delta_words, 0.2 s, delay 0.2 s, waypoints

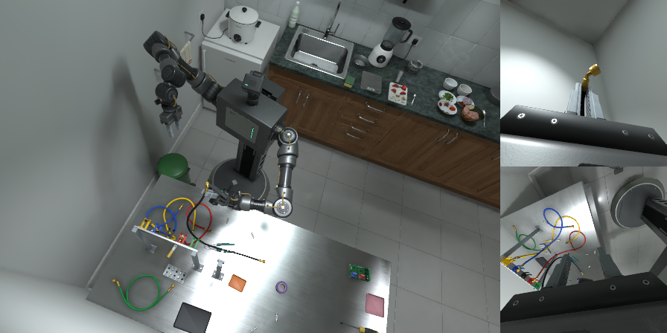R -234 1120 805, 10 95 -29, 43 22 88, 50. L -53 1061 458, -52 -81 -27, -73 25 64, 10. Base. Camera 1575, 11 87 49, 99 -12 0

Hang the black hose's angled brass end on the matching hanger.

R right 1 L left 67 down 97 near 15 tipaway 23 ccw 9 tipright 5 close 10 B500500500
